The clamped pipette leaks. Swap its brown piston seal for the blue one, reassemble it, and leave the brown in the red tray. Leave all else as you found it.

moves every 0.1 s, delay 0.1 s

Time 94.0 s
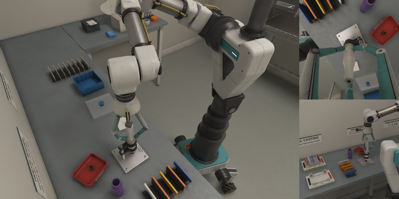C546 R486649346500600500406500534031t500478699i520511699m483513699e486548434

Rt500493500
Rm498500500
Rt500501501
R502499499m499499500
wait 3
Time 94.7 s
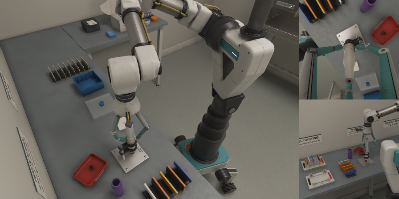C546 R486649346500600500406500534046t500471700i525514699m475514699e486549434

R501487499t500498500i502502500m498501500
R501473499
R501454499
R502442499
R501435498500501500500e513475504
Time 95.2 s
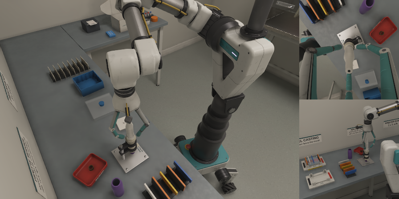C546 R486641346500600500406500534050t500469700i527516700m473515699e488546435

R501436495501502500500t500497500i502501500m498502500
R498450486501504500500t500496500i503502500m497502500
R496468474501505500500
R491493459500506500500i502501500
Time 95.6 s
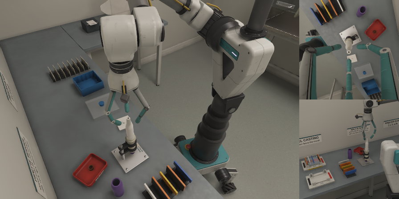C546 R486620345500600500407500536054t500466700i529517700m471517699e492537435

R489512449500507500500
R488529445500508501500e505526444
R488539447500508501500e507529445
R489546451500508501500
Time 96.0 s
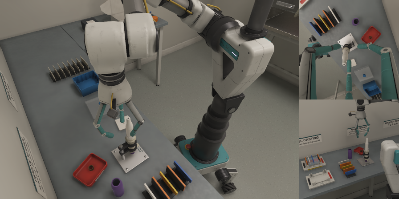C546 R482622329501600501410501543057t500465700i530518699m470517699e494542420

R490550456499508501500
R492554463499509501500
R493556469499508501500e506539465
R496550479499507501500
